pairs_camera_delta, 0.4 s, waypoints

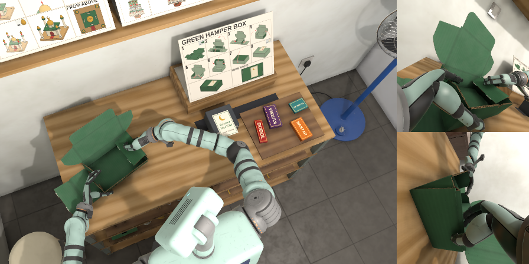R -284 46 1632, -60 -5 80, -69 54 -48, 28, tips 13 18 104, 17 61 105, 4 55 103. L -379 201 1570, 78 -43 46, 56 81 -18, 81, tips 12 13 102, 17 -87 105, 6 -91 104. Base. Camera 1604, 6 -39 -92

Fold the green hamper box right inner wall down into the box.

R: position x=+3 y=+6 z=+22 rotation rx=+6.4 ry=+6.5 rz=-2.5 grip=-17 thumb thumb_x=+3 thumb_y=+30 thumb_z=-11 index index_x=+0 index_y=-24 index_z=-7 middle middle_x=+1 middle_y=-5 middle_z=-1 | L: position x=+0 y=+0 z=+1 rotation rx=-0.4 ry=+0.4 rz=-0.2 thumb thumb_x=+0 thumb_y=+4 thumb_z=-2 index index_x=+1 index_y=-5 index_z=-2 middle middle_x=-3 middle_y=-5 middle_z=-3
